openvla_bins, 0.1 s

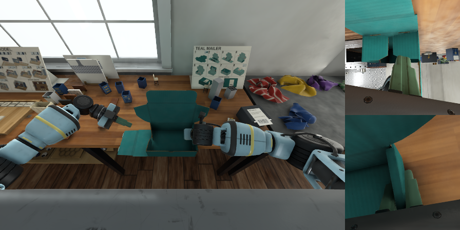R 109 101 614, 1 15 99, 100 0 -1, 9. L -217 49 575, 84 44 31, 30 -86 41, 0. Base. Head 0 50. Camera 1361, 0 -64 -77

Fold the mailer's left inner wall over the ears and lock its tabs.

128 128 128 128 128 128 1 125 132 124 147 131 137 1 128 128 128 128 128
